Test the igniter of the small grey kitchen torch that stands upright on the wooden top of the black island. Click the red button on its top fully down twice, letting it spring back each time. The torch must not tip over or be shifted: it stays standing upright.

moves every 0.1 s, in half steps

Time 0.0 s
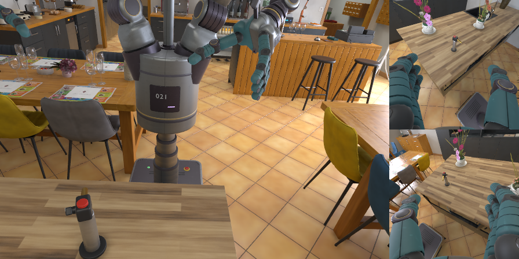C531 R346546438551547428415514449202t500381732i537616735m500616735r463616735e365429551 L528557435441553438424491565202t500620732i537383734m500383734r463383734e568424557

R502496504 L502498504
Lt500487506i500507503m500507503r500507503
Lt500440517i500522509m500522509r500522509
Lt500389511i500572516m500572516r500572516
L503496501t500352484i500587512m500587512r500587512
Lt500369463i500581503m500581503r500581503
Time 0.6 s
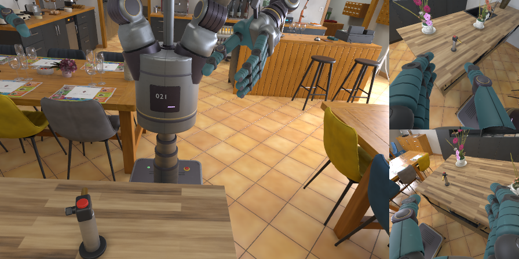C531 R346546439551547428415514449202t500381732i537616735m500616735r463616735e365429551 L527557435441553438424491565053t500524748i537443751m500443751r463443751e568424557

Li500543498m500543498r500543498
Lt500457473i500511499m500508500r500511499
Lt500476484i500499499m500514499r500499499
Lt500486488i500513486m500540484r500513486
Lt500512498i500508459m500541458r500508459
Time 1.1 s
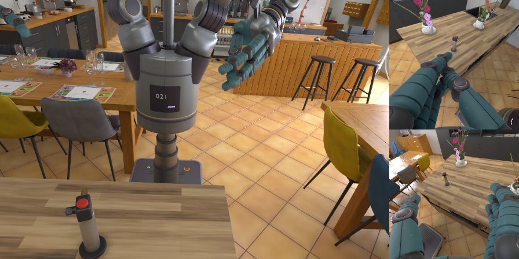C531 R346546439551547428415514449202t500381732i537616735m500616735r463616735e365429551 L528557435442553438424491565000t500470730i537487746m500451752r463487746e568424557

Lt500529502i500498434m500531430r500498434
Lt500530503i500490445m500530433r500490445
Lt500529508i500487471m500528447r500487471
Lt500511501i500491494m500511474r500491494
Lt500509501i500494495m500498495r500494495
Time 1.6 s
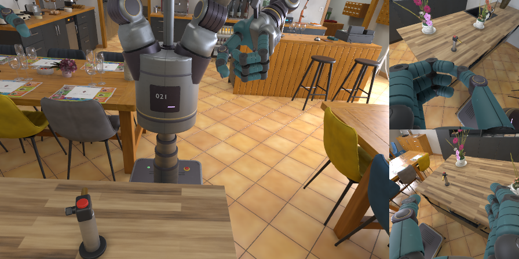C531 R346546439551547428415514449202t500381732i537616735m500616735r463616735e365429551 L528557435442553438424491565000t500496728i537485679m500480680r463485679e568424557

Lt500507502i500497495m500500494r500497495
L493502494503500501500t500505503i500499495r500499495
L480508478507498501500m500502496
L462516455513496501500
L445522436517494499500t500499501m500501499
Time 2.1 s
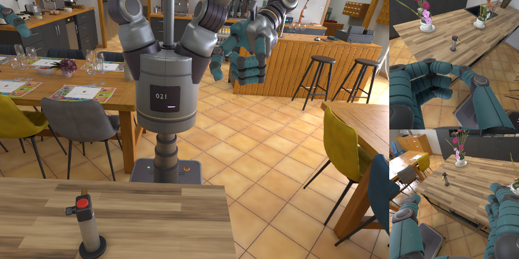C531 R346546439551547428415514449202t500381732i537616735m500616735r463616735e365429551 L523560429442556441424487563000t500502731i537482673m500480675r463482673e569425551

L437522427519492499500m500501499
L436522425519490499500
L437518427518490501500
L437518427516488502500t500499500m500501499
L438518424515488500500
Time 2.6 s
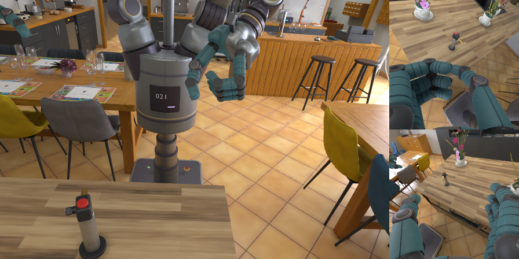C531 R346546439551547428415514449202t500381732i537616735m500616735r463616735e365429551 L505567409445566449420475554000t500501731i537482673m500481674r463482673e566429530

R503496503 L438518424513488501500
L437518422513488501500
L435520423512488503500
L436520425512486503500
L438522426510486502500
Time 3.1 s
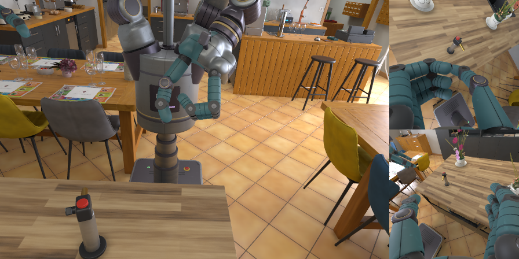C531 R346547438551547428415513449202t500381732i537616735m500616735r463616735e365429551 L487575388448573455416465541000t500500731i537482673m500482673r463482673e552435507

L438524426510486502500
L438528426510486502500
L437532427509484505500
L437536429507484506500
L443538437506486504500
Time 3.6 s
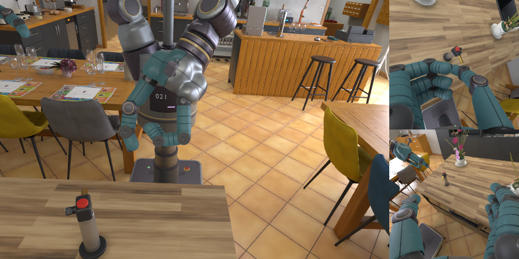C531 R346547438551547428415513449202t500381732i537616735m500616735r463616735e366429552 L469584368450576459413458527000t500500731i537482673m500482673r463482673e532446488

L450538447504486505500
L462532462502488504500
L477524475500492504500
L487510486
L498502496
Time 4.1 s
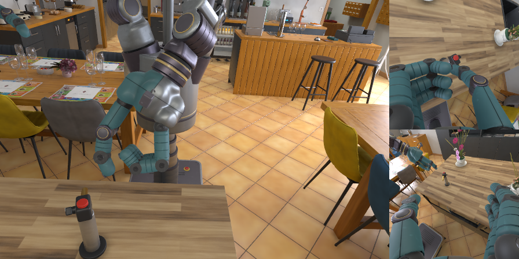C531 R346546439551547428415514449202t500381732i537616735m500616735r463616735e366429552 L459593358451577459413454518000t500500731i537482673m500482673r463482673e522455478

L503494501498498501500
hold
L503496503
hold
hold
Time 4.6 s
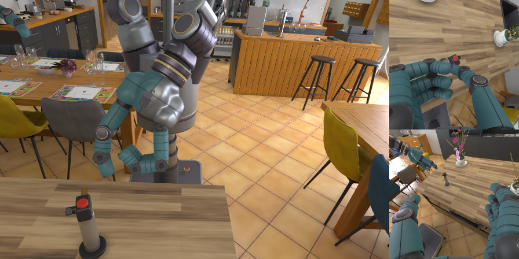C531 R346546438551547428415514449202t500381732i537616735m500616735r463616735e366429551 L459593358451576458413454518000t500500731i537482673m500482673r463482673e522454479

hold
R502496504 L506492504
hold
hold
hold
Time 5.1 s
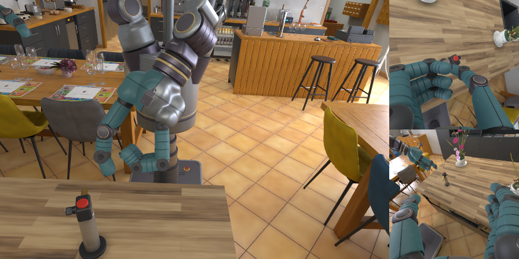C531 R345546439551547428415514449202t500381732i537616735m500616735r463616735e365429551 L459592358451576458413454518000t500500731i537482673m500482673r463482673e523454479

L487504490
L471510478
L456518467
L452522464
L462524472
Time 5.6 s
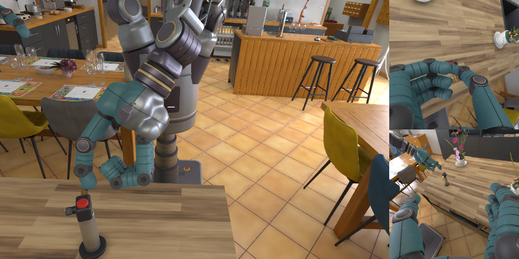C531 R345547438551547428415514449202t500381732i537616735m500616735r463616735e366429551 L449597351451577459413454518000t500500731i537482673m500482673r463482673e514461474

L476524484e475532478
L491522495e490526482
L500520500
R503496503 L505520502
L503518503498498501500
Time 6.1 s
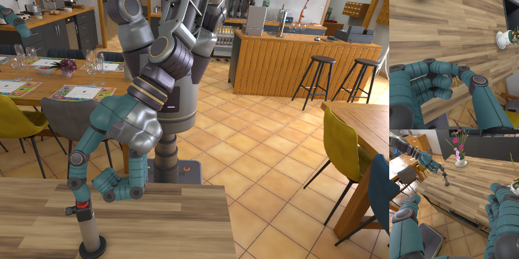C531 R346546439551547428415514449202t500381732i537616735m500616735r463616735e366429552 L447604349451577458413454518000t500500731i537482673m500482673r463482673e512466470

L503520503
L504522505t500500501
L504528505t500499501
L504532505
L504534505
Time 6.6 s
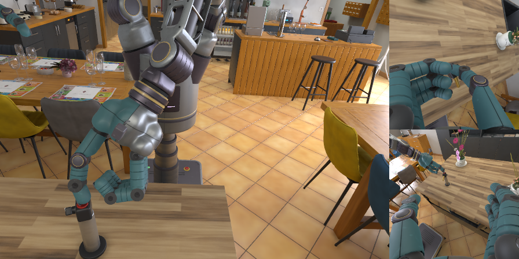C531 R346546439551547428415514449202t500381732i537616735m500616735r463616735e365429551 L447605349451575456413454518000t500501732i537482673m500482673r463482673e515468468

hold
Lt500497501
hold
L503532503
L502520504t500497500
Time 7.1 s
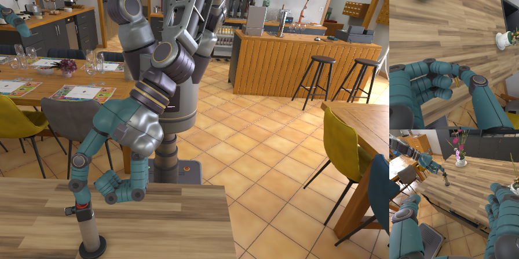C531 R346546439551547428415514449202t500381732i537616735m500616735r463616735e365429551 L448605349450575457413453518000t500502733i537482673m500482673r463482673e515468468

L501508502t500496500
L498492501t500496499
L501480502
L502476504
L502476504t500500499
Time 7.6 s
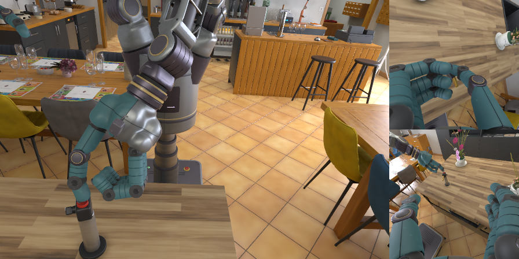C531 R345547438551547428415514449202t500381732i537616735m500616735r463616735e366429551 L447602349451576457413454518000t500498732i537482673m500482673r463482673e513466470

L504492505t500502500
L503510503
L502524504
L503528503
L504530505
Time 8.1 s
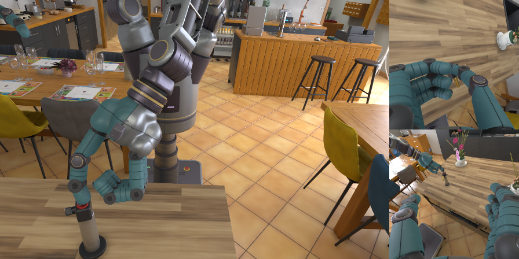C531 R346546439551547428415514449202t500381732i537616735m500616735r463616735e366429551 L447605349451576457413454518000t500501732i537482673m500482673r463482673e513467469

L504532505
L504534505
Lt500498500
hold
Lt500497500
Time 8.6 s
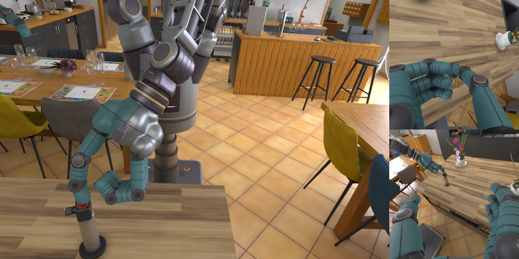C531 R346546439551547428415514449202t500381732i537616735m500616735r463616735e365429551 L447605349450575456413453518000t500502732i537482673m500482673r463482673e516468468

L502530504t500496500
L502520504
L500506504
L499490503t500495499
L501474502
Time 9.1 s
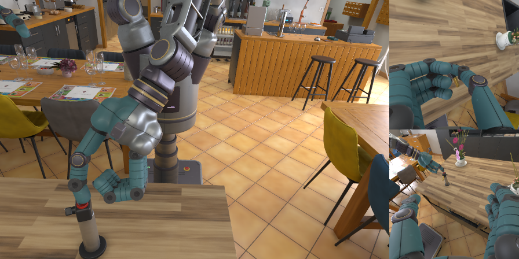C531 R345547438551547428415514449202t500381732i537616735m500616735r463616735e365429551 L447604349451576457413454518000t500499732i537482673m500482673r463482673e514467469

L504458505
L507440510t500501500
L519426520
L531416528t500502500
L545414540t500502500e509444548
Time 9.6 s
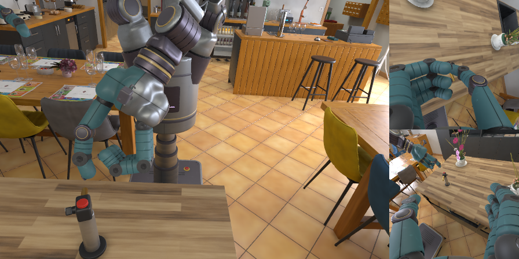C531 R346546439551547428415514449202t500381732i537616735m500616735r463616735e366429551 L452587353452576457413454518000t500499732i537482673m500482673r463482673e515456477

L556418546e517442551
L559426553e528446551
L559436553e529454548
L548454543e520470537
L533470527e510484519
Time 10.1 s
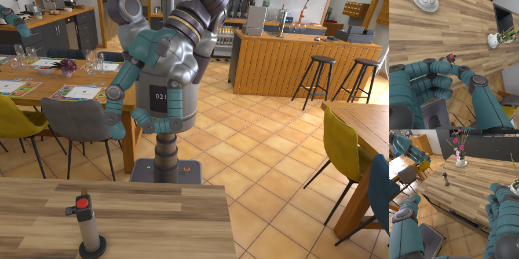C531 R346546439551547428415514449202t500381732i537616735m500616735r463616735e365429551 L466571365452576456413454517000t500500732i537482673m500482673r463482673e524441493

L515484515e500496504
Le494502496
hold
hold
Lt500501501i500500501m500500501r500500501
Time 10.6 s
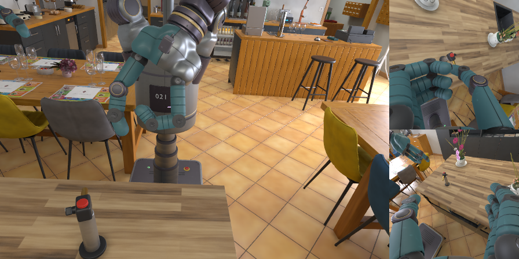C531 R346547438551547428415514449202t500381732i537616735m500616735r463616735e365429551 L467570366451576457413454517000t500500732i537482673m500482673r463482673e524440494

Lt500517507i500495518m500495518r500495518
L503496503t500547513i500469549m500469549r500469549
Lt500586508i500428559m500428559r500428559
Lt500588499i500411539m500411539r500411539
Lt500576489
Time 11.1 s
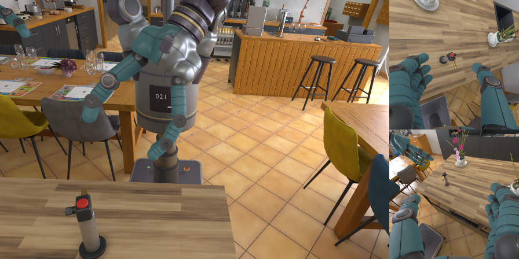C531 R345547438551547428415514449202t500381732i537616735m500616735r463616735e365429551 L467570366451576458413454518156t500585743i537401737m500400737r463401737e524440494

Lt500545488
Lt500525491i500491498m500491498r500491498
Li500496499r500496499
hold
hold
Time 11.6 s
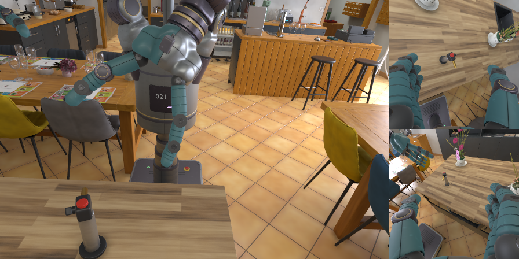C531 R345546438551547428415514449202t500381732i537616735m500616735r463616735e365429551 L467570366451576457413454518202t500619732i537383735m500384735r463383735e524440494

Lt500501500
hold
hold
hold
hold
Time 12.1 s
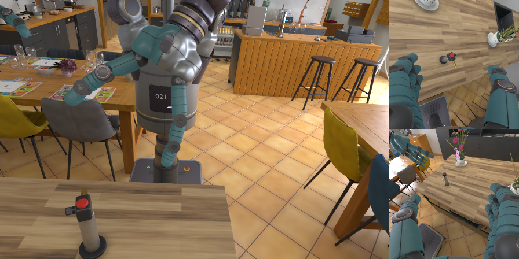C531 R346546438551547428415514449202t500381732i537616735m500616735r463616735e365429551 L467570366451576457413454518202t500620732i537383735m500384735r463383735e524440494

hold
hold
hold
hold
hold
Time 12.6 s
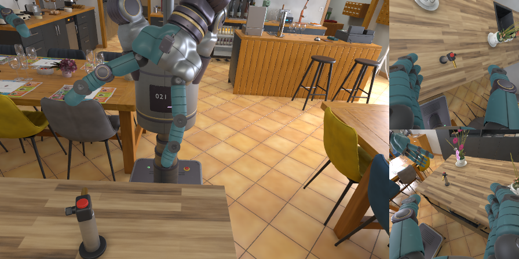C531 R346546438551547428415514449202t500381732i537616735m500616735r463616735e365429551 L467570366451576457413454518202t500620732i537383735m500384735r463383735e524440494

done
